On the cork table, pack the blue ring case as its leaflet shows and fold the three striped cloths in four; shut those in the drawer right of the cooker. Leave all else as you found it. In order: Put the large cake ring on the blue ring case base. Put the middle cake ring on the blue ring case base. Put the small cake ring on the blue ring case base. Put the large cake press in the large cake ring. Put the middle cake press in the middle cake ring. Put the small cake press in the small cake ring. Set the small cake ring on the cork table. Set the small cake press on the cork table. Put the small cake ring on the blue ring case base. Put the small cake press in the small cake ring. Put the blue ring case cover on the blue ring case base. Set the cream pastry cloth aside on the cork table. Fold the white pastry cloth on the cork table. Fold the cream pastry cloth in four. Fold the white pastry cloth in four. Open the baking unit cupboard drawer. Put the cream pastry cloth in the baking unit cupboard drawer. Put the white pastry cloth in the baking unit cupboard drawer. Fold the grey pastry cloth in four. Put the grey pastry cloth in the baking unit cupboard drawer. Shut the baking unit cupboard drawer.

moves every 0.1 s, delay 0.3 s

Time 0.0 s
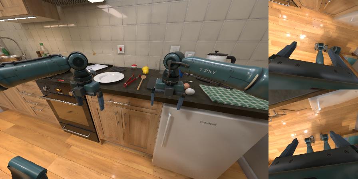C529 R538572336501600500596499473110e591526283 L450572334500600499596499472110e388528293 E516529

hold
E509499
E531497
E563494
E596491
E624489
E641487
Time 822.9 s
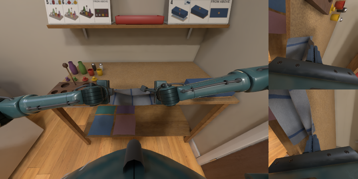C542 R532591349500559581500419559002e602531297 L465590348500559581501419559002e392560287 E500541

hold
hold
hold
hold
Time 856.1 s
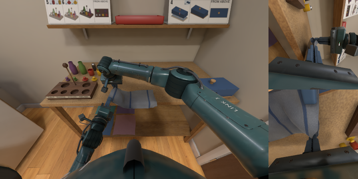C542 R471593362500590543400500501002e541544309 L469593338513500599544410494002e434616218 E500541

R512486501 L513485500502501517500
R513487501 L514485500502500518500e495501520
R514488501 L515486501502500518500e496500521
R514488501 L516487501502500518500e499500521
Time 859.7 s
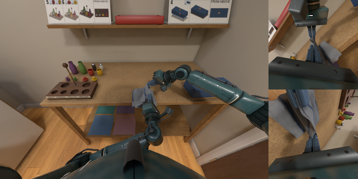C542 R523591364440567543426433500002e610563287 L526591339509500600550586496002e451611264 E500541

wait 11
R502504501500500501500 L503504500500500505500
R504508501500500502500 L506509500501500510500
R506510501499500502500 L508511500501499512500
R506510501500500502500 L508511500500499512500e505497505
R506509502500500503500 L507510500500499512500
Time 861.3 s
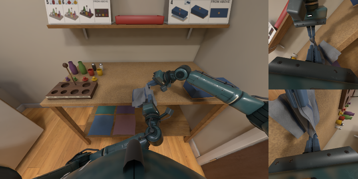C542 R524592364439566543427432500002e610563286 L527592339509500600544590496002e452611264 E500541

R505510501500500503500 L507510500501499512500
R504509501 L506510499501500511500
R504509501500500502500 L505510499500500511500
R503509501 L503509500500499510500
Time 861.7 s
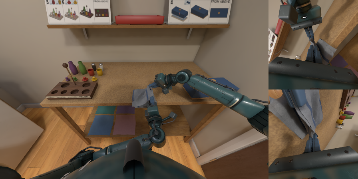C542 R526596365437565543429430500002e611565285 L530597339507500600530596498002e454610265 E500541

R503509501500500502500e502500498 L503509500500499510500
R503509501e501501498 L503509500500499510500
R503508501500500501500 L503508500500499510500
R501505501500500501500 L503505499500500506500
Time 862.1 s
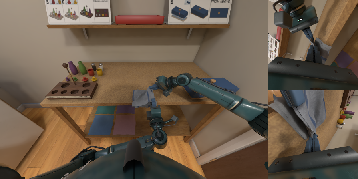C542 R527600365435563543431428500002e611567283 L532601339506500600514599499002e455610266 E500541

L501502499
R500500500
hold
R500500500500500500510
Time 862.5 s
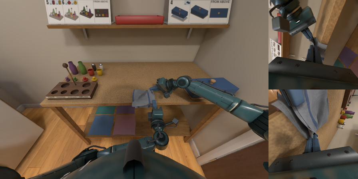C542 R528603366434562543432427500002e611568282 L533604339506500600503600499002e457609266 E500541

R500499501500500500506
R501499501500500500507
R501499500
R502498499500500500506
hold
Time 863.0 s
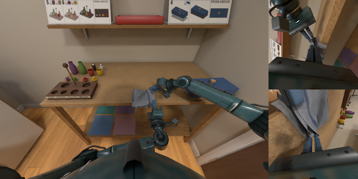C542 R529603366434562543432427500009e611568282 L533604339506500600504600499002e456609266 E500541

R502498500500500500506
R502498500
R503498500
R505498500 L501500500
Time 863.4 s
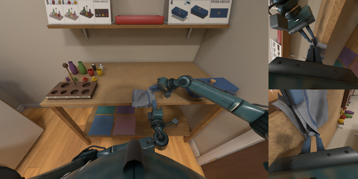C542 R529602365434562543432427500022e612568282 L533604339506500600504600499002e456609266 E500541

R507498500500500500503
R509498499 L502500499
R511498499 L502500499
R511496499 L502500499
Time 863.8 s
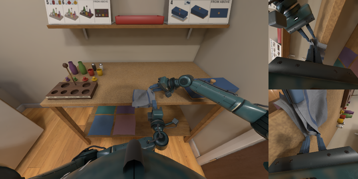C542 R530601366434562543432427500024e613567282 L533604339506500600504600499002e457609266 E500541

R511495498 L502500499
R511492497 L502500499
R511488496500500499500 L502500499
R512485495500500498500 L502500499
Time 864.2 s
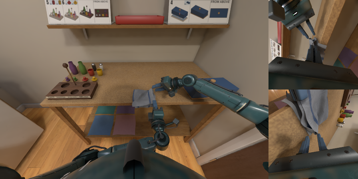C542 R535600365434562543432427500027e615566279 L534604338506500600504600499002e457609266 E500541

R512483494500500497500 L502500499
R511482494500500497500 L502500499
R511481494500500498500 L502500499e501497506
R509486495 L502500500e500497508
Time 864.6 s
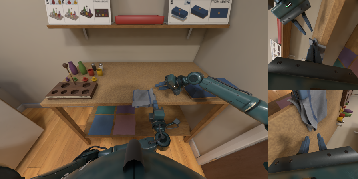C542 R540594363435563543430428500027e619563276 L534604338506500600504600499002e458609266 E500541

R504493498500500499500
hold
R499500500
L500500500500500500510
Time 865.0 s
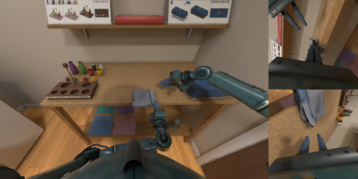C542 R544588361437565543428430500027e621560275 L535603338506500600504600500002e458608268 E500541

L500500500500500500505
hold
L500500500500500500504
hold
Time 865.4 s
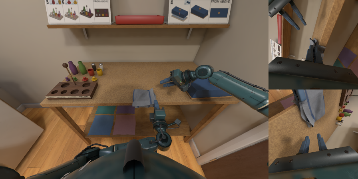C542 R544587361437565543428431500027e621560275 L535603338506500600504600499011e458608268 E500541

hold
L500500500500500500506
L500500499
hold
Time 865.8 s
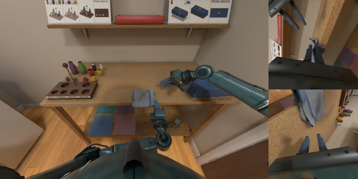C542 R544587361437565543428431500027e621560275 L535603338506500600504600499011e458608268 E500541

L501500498
L502500497500501501500
L502501495500502502500
L502501495
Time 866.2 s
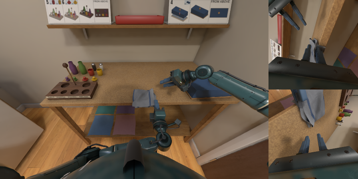C542 R544588361437565543428431500027e621560275 L535603337506500600504600499017e458608268 E500541

L502501495501501502500
L502501494501501502503
L501502493500503501500
L501502492500504500503
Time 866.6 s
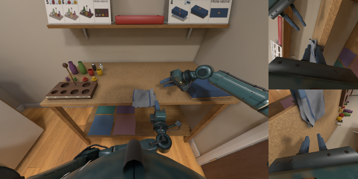C542 R544587361437565543428431500027e621560275 L536604336508500600502600499017e458608267 E500541

L500502491500505500500
L500502490500506500500
L499502490500506500500
L499503491500505500500
